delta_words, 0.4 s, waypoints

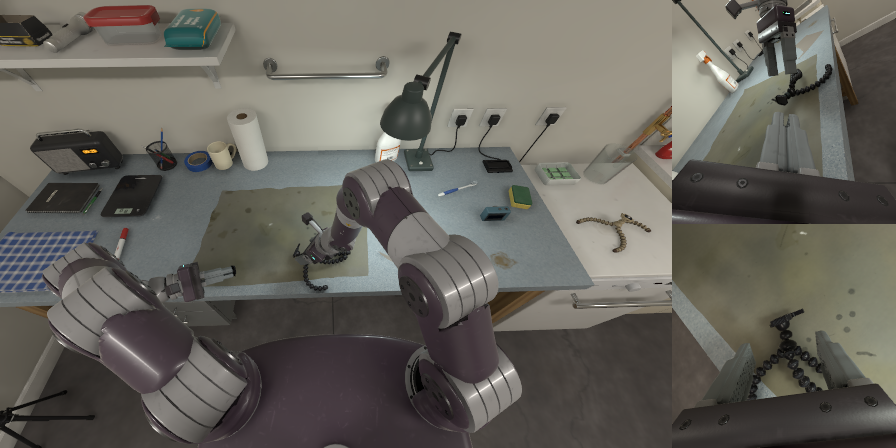R -90 762 440, -49 82 29, 52 1 86, 70. L -314 738 353, 90 20 38, 14 70 -70, 5. Camera 846, 0 81 58, 100 0 0

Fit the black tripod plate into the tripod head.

R right 0 L left 19 up 3 near 22 tipnear 3 cw 7 tipright 6 close 5
